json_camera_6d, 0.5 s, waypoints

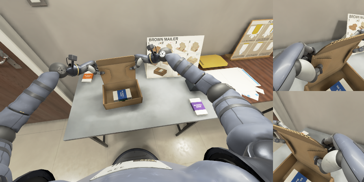R -38 -145 650, -67 65 35, -46 -74 50, 3, tips 17 42 119, 20 61 123, 4 58 123, -12 62 122, -28 65 109. L -202 -114 629, 75 38 55, -2 83 -56, 2, tips 16 -44 118, 20 -63 123, 4 -59 123, -12 -65 122, -28 -67 109. Base. Head -6 54. Camera 628, 0 -59 -81
{"right": {"position": [-0.038, -0.145, 0.650], "rotation": [-0.582, -0.172, -0.795, -0.459, -0.738, 0.495], "gripper": 0.003, "thumb": [0.017, 0.042, 0.119], "index": [0.020, 0.061, 0.123], "middle": [0.004, 0.058, 0.123], "ring": [-0.012, 0.062, 0.122], "little": [-0.028, 0.065, 0.109]}, "left": {"position": [-0.202, -0.114, 0.629], "rotation": [0.667, -0.408, -0.624, -0.015, 0.830, -0.558], "gripper": 0.002, "thumb": [0.016, -0.044, 0.118], "index": [0.020, -0.063, 0.123], "middle": [0.004, -0.059, 0.123], "ring": [-0.012, -0.065, 0.122], "little": [-0.028, -0.067, 0.109]}, "base": [0.000, 0.000, 0.000], "head": [-0.106, 0.941]}

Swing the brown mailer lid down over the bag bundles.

{"right": {"position": [-0.035, -0.137, 0.645], "rotation": [-0.547, -0.154, -0.823, -0.464, -0.762, 0.451], "gripper": 0.000, "thumb": [0.016, 0.054, 0.116], "index": [0.020, 0.046, 0.120], "middle": [0.004, 0.051, 0.121], "ring": [-0.012, 0.055, 0.122], "little": [-0.028, 0.057, 0.109]}, "left": {"position": [-0.200, -0.106, 0.623], "rotation": [0.653, -0.377, -0.657, -0.030, 0.854, -0.519], "gripper": 0.000, "thumb": [0.016, -0.053, 0.117], "index": [0.021, -0.049, 0.120], "middle": [0.005, -0.045, 0.120], "ring": [-0.012, -0.056, 0.122], "little": [-0.028, -0.058, 0.109]}, "base": [0.000, 0.000, 0.000], "head": [-0.103, 0.940]}
